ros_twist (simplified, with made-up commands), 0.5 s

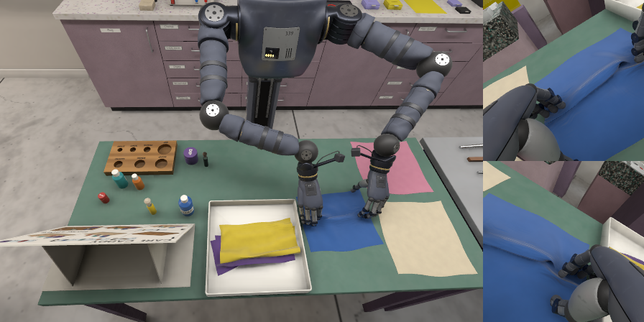R 598 95 18, -1 18 -98, 100 -1 -1, 37, tips 17 34 124, 20 79 128, 5 94 126, -13 95 122, -27 95 107. L 578 262 18, -2 -18 -98, -100 1 1, 82, tips 15 2 125, 21 -94 126, 4 -96 125, -13 -95 121, -28 -96 107. Base. Camera 978 -198 826, -59 6 -80, 6 100 3

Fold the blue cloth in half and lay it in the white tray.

right_twist: {linear: {x: 0.012, y: 0.000, z: 0.001}, angular: {x: 0.00, y: -0.05, z: 0.00}}
right_gripper: {position: 0.063}
right_thumb: {thumb_x: -0.003, thumb_y: -0.065, thumb_z: 0.008}
right_index: {index_x: 0.001, index_y: 0.030, index_z: 0.000}
right_middle: {middle_x: -0.001, middle_y: -0.001, middle_z: 0.001}
right_ring: {ring_x: 0.000, ring_y: -0.007, ring_z: 0.000}
right_little: {little_x: 0.000, little_y: -0.008, little_z: 0.002}
left_twist: {linear: {x: 0.013, y: 0.000, z: -0.002}, angular: {x: 0.01, y: -0.04, z: 0.00}}
left_gripper: {position: 0.068}
left_thumb: {thumb_x: -0.002, thumb_y: -0.008, thumb_z: 0.001}
left_index: {index_x: 0.000, index_y: 0.013, index_z: 0.000}
left_middle: {middle_x: 0.000, middle_y: 0.012, middle_z: 0.001}
left_ring: {ring_x: 0.000, ring_y: 0.008, ring_z: 0.000}
left_little: {little_x: 0.000, little_y: 0.010, little_z: 0.004}
cmd_vel: {linear: {x: 0.000, y: 0.000}, angular: {z: 0.000}}
